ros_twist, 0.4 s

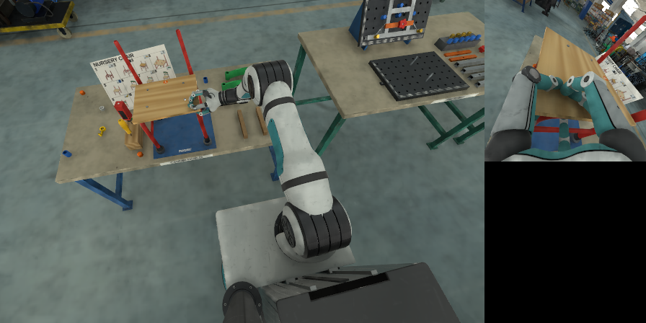R 740 265 297, 21 95 -25, 88 -30 -38, 40, tips 0 -20 139, 5 -6 133, 9 5 135, -34 42 146, -17 -2 139. Base. Head -12 62. Camera 10 176 1033, 46 -10 -88, -21 -98 0

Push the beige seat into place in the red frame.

twist: {linear: {x: -0.002, y: -0.001, z: -0.004}, angular: {x: 0.01, y: -0.02, z: 0.00}}
gripper: {position: 0.026}
thumb: {thumb_x: 0.000, thumb_y: 0.000, thumb_z: 0.000}
index: {index_x: 0.000, index_y: 0.000, index_z: 0.000}
middle: {middle_x: 0.000, middle_y: 0.000, middle_z: 0.000}
ring: {ring_x: 0.000, ring_y: 0.000, ring_z: 0.000}
little: {little_x: 0.000, little_y: 0.000, little_z: 0.000}
cmd_vel: {linear: {x: 0.000, y: 0.000}, angular: {z: 0.000}}
head: {pan: 0.00, tilt: 0.00}
